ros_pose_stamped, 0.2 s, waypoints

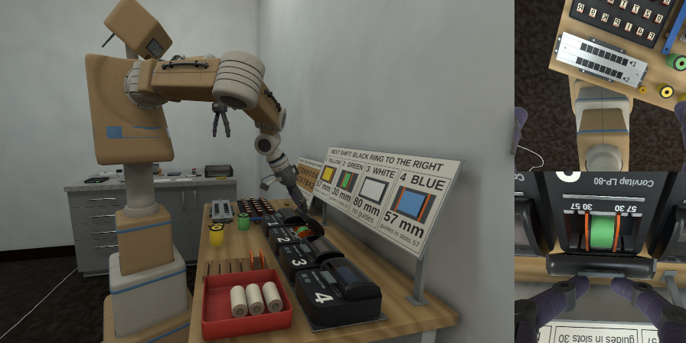R 412 -464 135, 44 -19 -88, 38 93 -1, 18, tips 0 -17 146, 0 17 147. L 347 -4 363, 0 0 -100, 0 -100 0, 126, tips 0 75 146, 0 -74 147. Base. Camera -91 -974 367, 54 83 -16, 84 -55 -1
right_pose: {position: {x: 0.4118, y: -0.4636, z: 0.1355}, orientation: {x: 0.187, y: 0.951, z: -0.050, w: 0.241}}
right_gripper: {position: 0.0178}
right_thumb: {thumb_x: 0.0000, thumb_y: -0.0175, thumb_z: 0.1461}
right_index: {index_x: 0.0000, index_y: 0.0169, index_z: 0.1468}
left_pose: {position: {x: 0.3467, y: -0.0039, z: 0.3634}, orientation: {x: -1.000, y: 0.000, z: 0.001, w: 0.001}}
left_gripper: {position: 0.1261}
left_thumb: {thumb_x: 0.0000, thumb_y: 0.0746, thumb_z: 0.1460}
left_index: {index_x: 0.0000, index_y: -0.0740, index_z: 0.1466}
base: {forward: 0.0000, left: 0.0000, turn_left: 0.000}

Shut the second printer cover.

right_pose: {position: {x: 0.3839, y: -0.4525, z: 0.1104}, orientation: {x: 0.188, y: 0.955, z: -0.045, w: 0.224}}
right_thumb: {thumb_x: 0.0000, thumb_y: -0.0167, thumb_z: 0.1462}
right_index: {index_x: 0.0000, index_y: 0.0170, index_z: 0.1469}
left_pose: {position: {x: 0.3467, y: -0.0041, z: 0.3634}, orientation: {x: -1.000, y: 0.000, z: 0.001, w: 0.001}}
base: {forward: 0.0001, left: 0.0001, turn_left: 0.000}
